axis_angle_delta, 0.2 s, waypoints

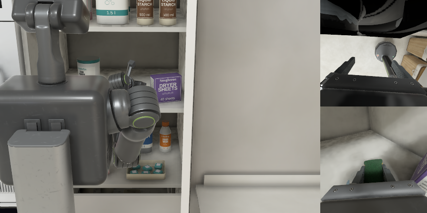R 679 -211 1262, 83 -38 -42, -42 -91 0, 48. L 310 321 1309, 0 0 -100, 0 -100 0, 110. Camera -954 -269 1788, 94 -1 -35, -1 -100 1

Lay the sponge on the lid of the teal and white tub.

right position: 2.2 1.3 -0.2; rotation: 0.01 0.35 0.94 1.6; gripper: 4.6
left position: 0.0 0.0 0.0
